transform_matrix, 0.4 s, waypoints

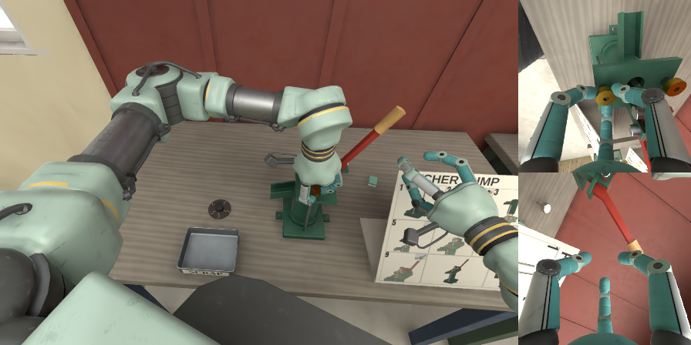R 532 -90 315, 77 63 -12, 9 8 99, 46, tips 0 -31 147, 27 15 146, -27 16 146. L 476 79 207, 17 -6 -98, 65 76 7, 22, tips 0 20 145, 12 -13 145, -19 -6 146. Base. Head 26 48. Camera 97 34 675, 60 29 -75, 44 -90 0
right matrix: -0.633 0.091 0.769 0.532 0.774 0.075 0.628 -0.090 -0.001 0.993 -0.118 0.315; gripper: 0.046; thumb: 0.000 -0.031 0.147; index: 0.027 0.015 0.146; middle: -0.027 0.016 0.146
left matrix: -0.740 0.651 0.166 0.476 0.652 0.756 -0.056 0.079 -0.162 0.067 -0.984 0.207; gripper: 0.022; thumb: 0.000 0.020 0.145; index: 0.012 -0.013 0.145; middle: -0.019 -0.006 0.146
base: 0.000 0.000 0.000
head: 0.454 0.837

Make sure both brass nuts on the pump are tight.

right matrix: -0.633 0.090 0.769 0.532 0.774 0.075 0.628 -0.090 -0.001 0.993 -0.118 0.315; middle: -0.027 0.016 0.147
left matrix: -0.689 0.704 0.172 0.477 0.706 0.706 -0.057 0.078 -0.161 0.083 -0.983 0.209; gripper: 0.008; thumb: 0.000 0.000 0.135; index: -0.003 0.014 0.129; middle: 0.011 0.000 0.129
